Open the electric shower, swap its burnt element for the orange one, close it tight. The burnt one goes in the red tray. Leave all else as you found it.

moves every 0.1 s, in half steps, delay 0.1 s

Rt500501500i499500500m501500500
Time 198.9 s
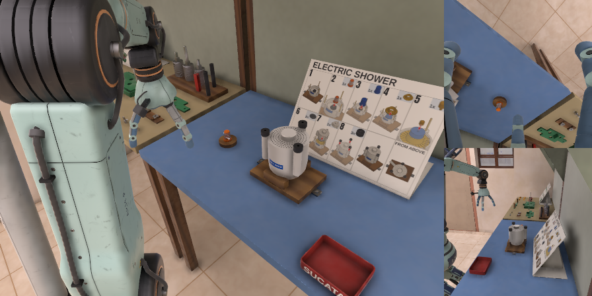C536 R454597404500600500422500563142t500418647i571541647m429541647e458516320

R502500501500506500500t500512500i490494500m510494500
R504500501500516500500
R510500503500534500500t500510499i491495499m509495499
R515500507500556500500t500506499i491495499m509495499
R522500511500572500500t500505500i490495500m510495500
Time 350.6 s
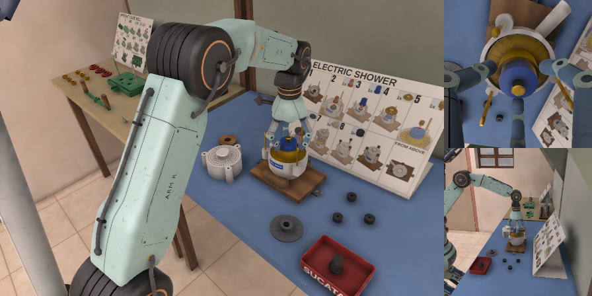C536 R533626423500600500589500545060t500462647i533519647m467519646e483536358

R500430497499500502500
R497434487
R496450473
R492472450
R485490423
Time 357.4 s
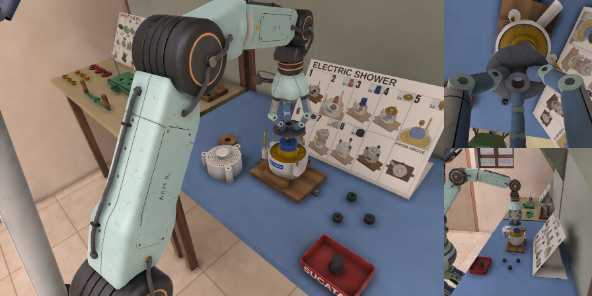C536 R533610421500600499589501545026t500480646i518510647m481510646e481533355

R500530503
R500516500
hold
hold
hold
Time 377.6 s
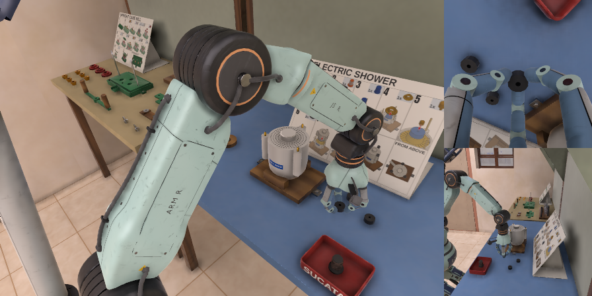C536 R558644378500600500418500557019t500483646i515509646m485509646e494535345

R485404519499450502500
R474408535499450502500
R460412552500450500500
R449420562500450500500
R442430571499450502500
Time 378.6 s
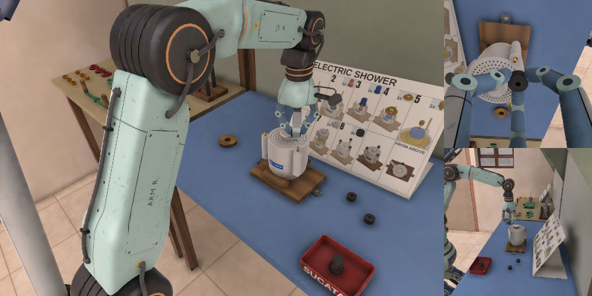C536 R533607409500600500406500465019t500483646i515509646m485509646e477526345

R437502577502450501500
R443506570500452500500
R459520550500464500500
R475532531502476501500
R487534515502488501500
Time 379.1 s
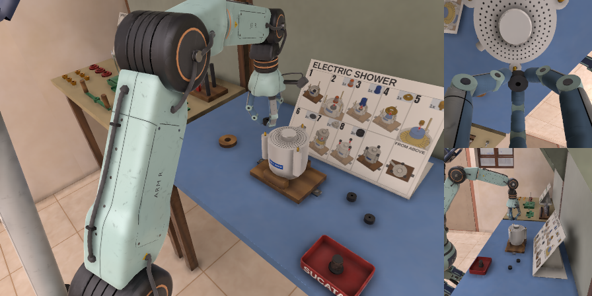C536 R519610427500600499428500430019t500483646i515509646m485509646e475530354

R496528505502496501500
R501516498
hold
R500500500
hold
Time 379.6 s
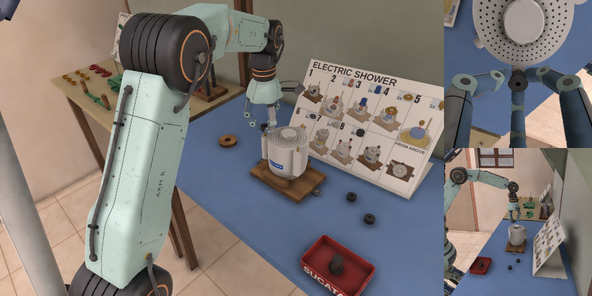C536 R518615428500600500431500428019t500483646i515509646m485509646e476531356

Ri478486486m522487487
hold
hold
hold
R501504498
R501506498
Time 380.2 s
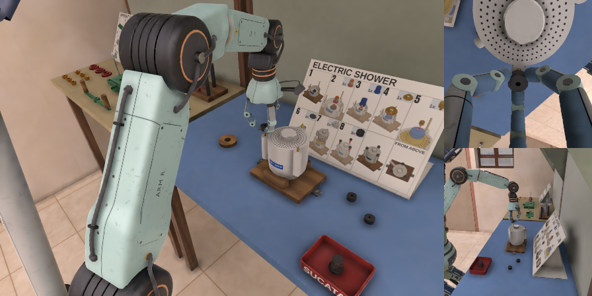C536 R518615428500600500431500428019t500483646i515508646m485509646e476531356

R500508500
R500508500
R500508500
R500508500
R500508500
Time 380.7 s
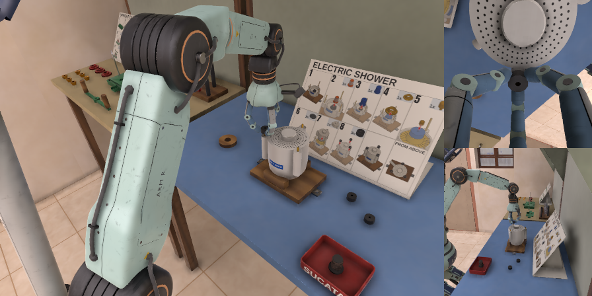C536 R518617428500600500431500428019t500483646i515508646m485509646e476532356

R500508500
hold
hold
hold
R500502500500544500500t500520489i477486484m524485484
R500502500500586500500i476485484
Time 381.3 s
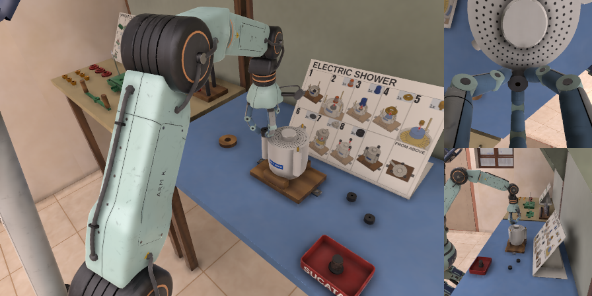C536 R518618428500600500431500428019t500483646i515508646m484509646e476532356

R500502500500600500500
R500502500500602500500
R500502500499602502500
R500502500499602502500
R500502500500602500500
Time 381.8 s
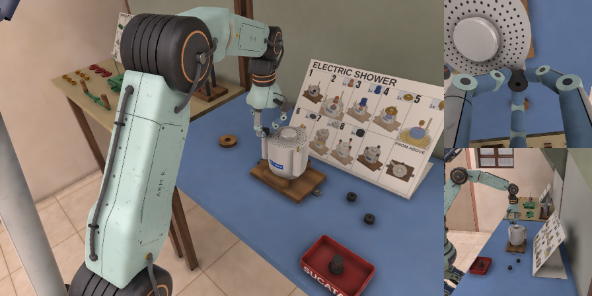C536 R518618428500600500400500510019t500483646i515508646m485509646e476532356

R500502500500602500500
R500502500500602500500
R500502500500602500500
R500502500500602500500
R502502501499602502500
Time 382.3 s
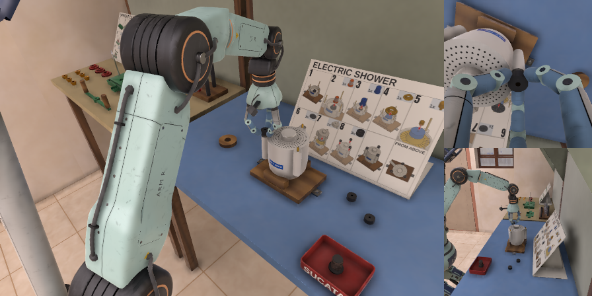C536 R518618428500600500452500588019t500483646i515508646m485509646e476532356

R502502501499602502500
R500502500500602500500
R500502500500602500500
R500502500500602500500
R500502500500600500500
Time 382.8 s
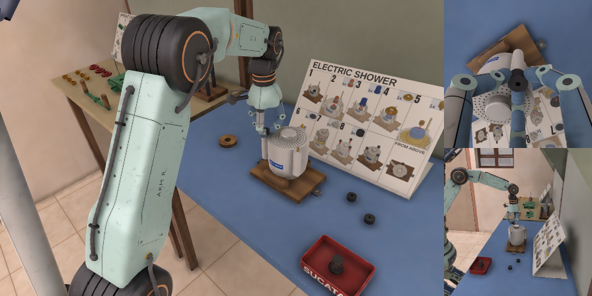C536 R518618428500600500546500589019t500483646i515508646m485509646e476532357

R500502500500602500500
R500502500500600500500
R500502500500600500500i475487484m523484484
R500502500500602500500
R502502501500604500500
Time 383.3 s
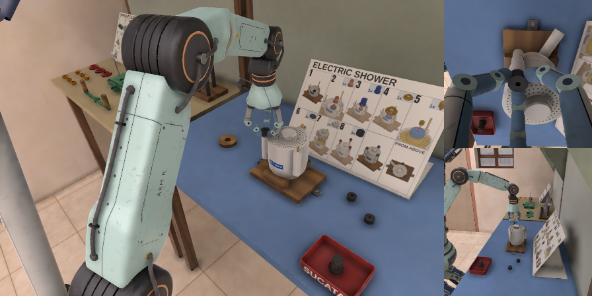C536 R518618428500600500599500513019t500483646i515508646m485509646e476532357

R500502500500604500500
R500502500500602500500
R500502500500602500500
R500502500500602500500
R500502500500600500500
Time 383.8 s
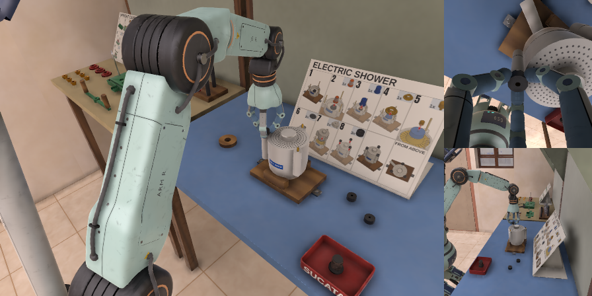C536 R518618428499600500566500425019t500483646i515509646m484508646e476532357

R500502500500602500500
R500502500500602500500
R500502500500596500500
R500502500498560499500
hold
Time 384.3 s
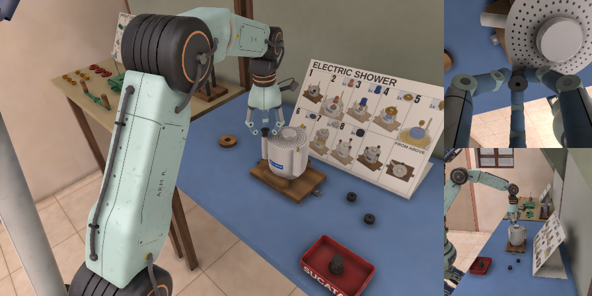C536 R518618428500600501477500403019t500483646i515509646m484508646e476532356

R502502501500502500500i476485484m524486484
hold
Rt500516492i482488489m519489489
R500502500500496500500t500505498i493496497m507496497
R500502500500492500500t500499500i501501500m499500500
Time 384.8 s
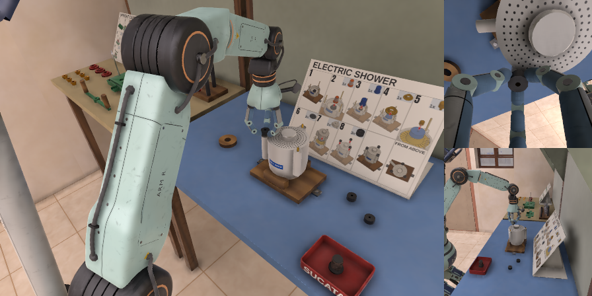C536 R518618428500600500469500405019t500483646i515509646m484509646e476532357

R500502500500490500500t500497500i503502500m497501500
R500502500500482500500t500495500i504502500m496502500
R500502500500448500500t500493500i506503500m495504500
R502500501500410500500t500495500
R500500500500396500500
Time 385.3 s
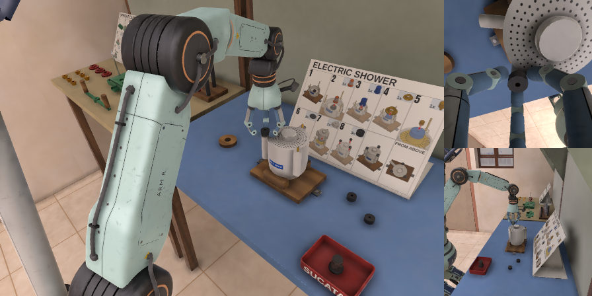C536 R518619428500600500490500400030t500477646i519511646m480511646e476532356

R500500500500394500500
R500498500500392500500
R500498500500394500500
R500500500500394500500
R500500500500392500500
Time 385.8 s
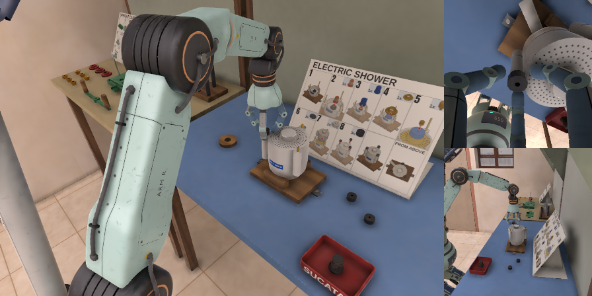C536 R518618428500600500579500439036t500474646i522513646m477513646e476532357

R500500500500392500500
R500500500500394500500
R500500500500392500500
R500500500500392500500
R500500500500392500500
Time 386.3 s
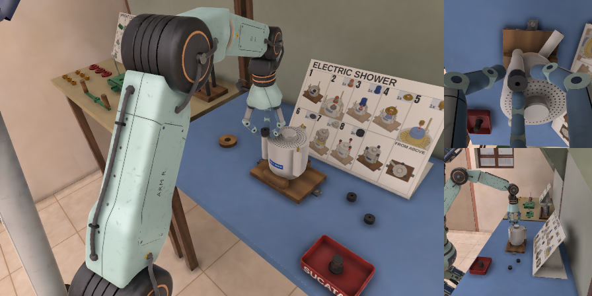C536 R518618428500600500593500536036t500474646i522513646m477513646e476532356

R500500500500394500500
R500498500500394500500
R500498500500392500500
R500500500500394500500
R500500500500392500500
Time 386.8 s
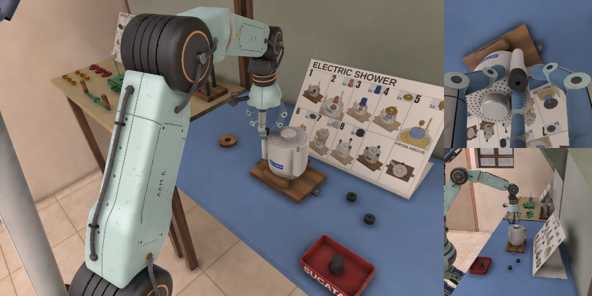C536 R518618428500600500517500598036t500474646i522513646m477513646e476532356

R500500500500392500500
R500500500498394499500
R500500500498390499500
R499500502500392500500
R500500500500392500500
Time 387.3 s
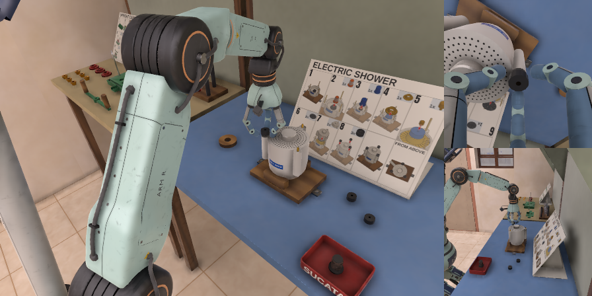C536 R518618428500600500425500566036t500474646i522513646m477513646e476532357

R500500500500394500500
R500500500500392500500
R500500500500402500500
R500498500500438500500
R500498500500478500500
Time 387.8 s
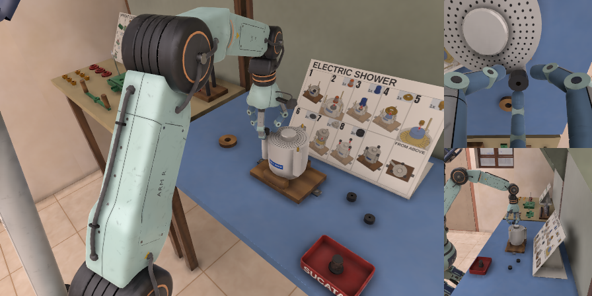C536 R518618428500600500404500472036t500474646i522513646m477513646e476532357

R500500500
hold
Rt500504500i496498500m505497500
R500500500500502500500t500510500i491494500m510494500
R500500500500506500500t500506500i496497500m505497500
R500500500500508500500t500505498i493496497m507496497
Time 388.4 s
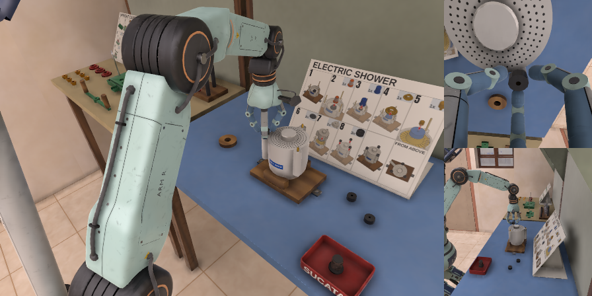C536 R518618428500600500407500463027t500479646i519511646m481511647e476532357

R500500500500506500500t500511494i484491491m516491490
R500500500500506500500t500518491i476486485m524486484
R500498500500514500500t500518490i476486484m524486484
R500498500500550500500t500518491
R500498500500588500500i476488485
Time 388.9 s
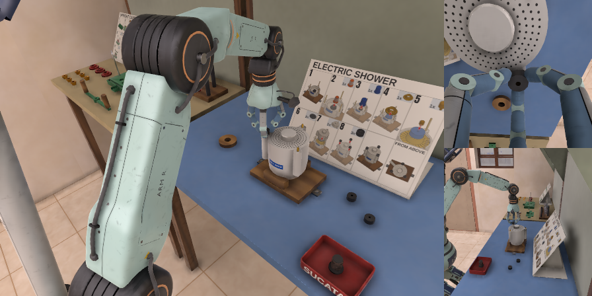C536 R518618428500600500404500472019t500482645i516508645m485509645e476532357

R500498500500604500500m522486485
R500498500500608500500
R500498500500606500500
R500498500500608500500
R500498500500608500500
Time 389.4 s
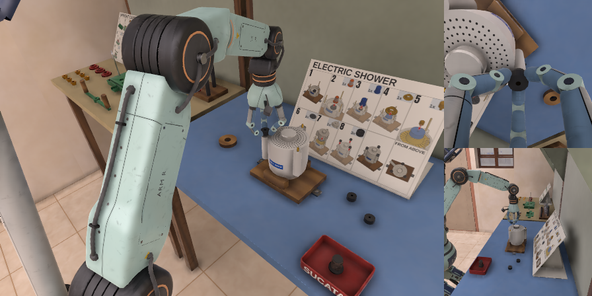C536 R518618428500600500420500560019t500482645i516508645m485509645e476532357

R500498500500606500500
R500498500500606500500
R500498500500608500500
R500500500500608500500
R500500500500608500500
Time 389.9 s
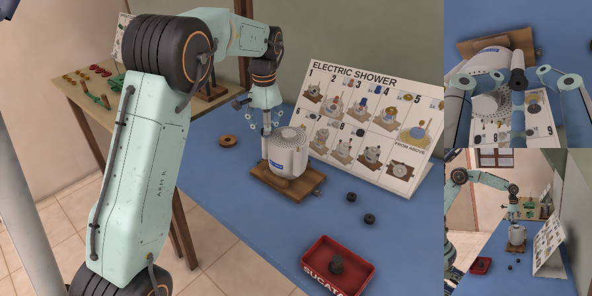C536 R518618428500600500510500600019t500482645i516508645m485509645e476532357

R500498500500608500500
R502498501500606500500i475489485m521485486
R502500501500606500500
R500500500500606500500
R500498500500606500500
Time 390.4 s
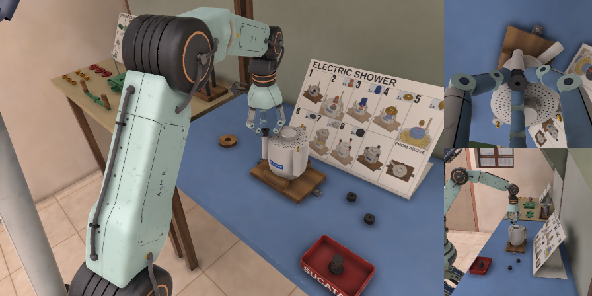C536 R518618428500600500590501543019t500482645i515508645m485508645e476532357

R500500500500606500500
R500500500501606498500
R500498500501608498500
R500500500500608500500
R502500501500608500500t500518490i477488485
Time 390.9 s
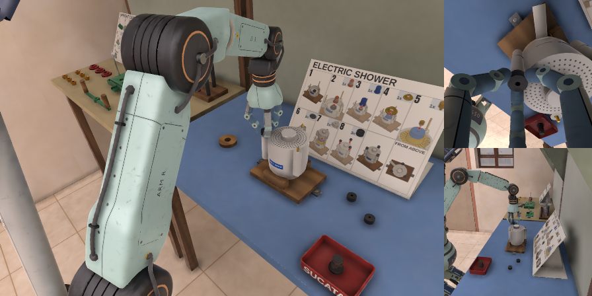C536 R518618428500600500584500445019t500482645i515509645m484508646e476532356

R502498501500608500500m523487484
R500500500500608500500
R500500500500606500500
R502498501500602500500
R502498501500562500500
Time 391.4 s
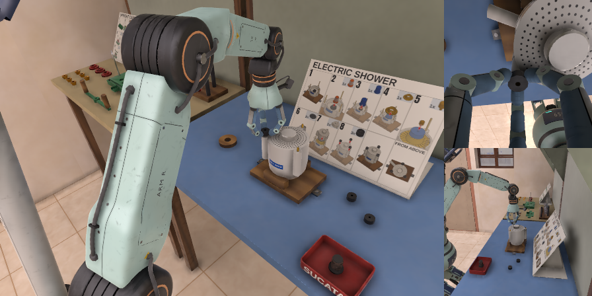C536 R518619428500600500497500400019t500483645i515509645m484508645e476532356

R500500500500522500500
hold
hold
R502498501500496500500t500513494i482490490m518489490
R502498501500492500500t500505498i494497497m506496497
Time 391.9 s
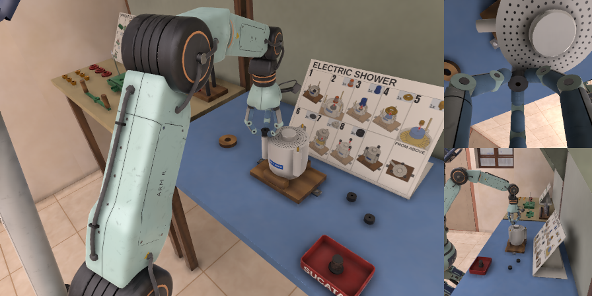C536 R518619428500600500469500405019t500483645i515509645m484508645e476532356

R500500500500490500500t500499500i501500500m499500500
R500500500500482500500t500497500i503501500m498501500
R500500500500448500500t500496500i503501500m497502500
R500500500500412500500
R500500500500396500500t500499500
